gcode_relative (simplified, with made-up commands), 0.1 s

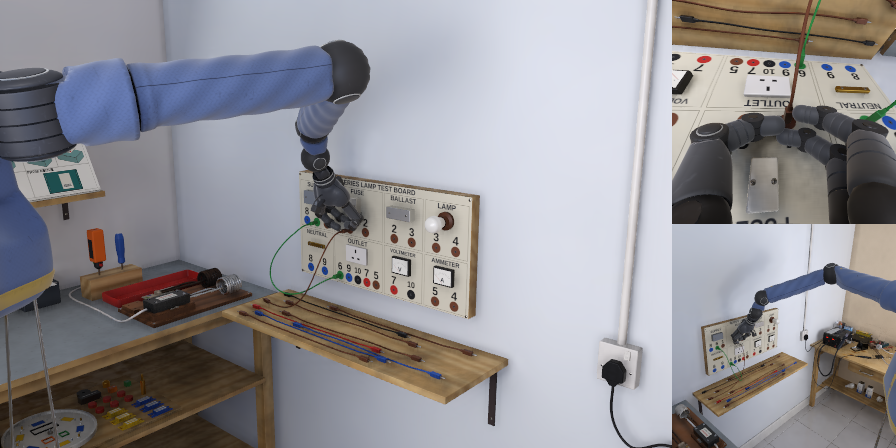R 1015 -468 1095, 54 -14 -83, 38 92 8, 0, tips 0 -11 158, 15 19 162, -15 2 158. Base. Camera -832 -1059 1577, 92 31 -24, 32 -95 -1

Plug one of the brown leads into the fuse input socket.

G91 G1 X-5.1 Y1.3 Z8.3 A0.0 B0.0 C0.0 S15.8
M100 (thumb) 0.0 -3.5 0.5
M100 (index) 0.0 1.7 -0.5
M100 (middle) 0.0 7.0 0.9
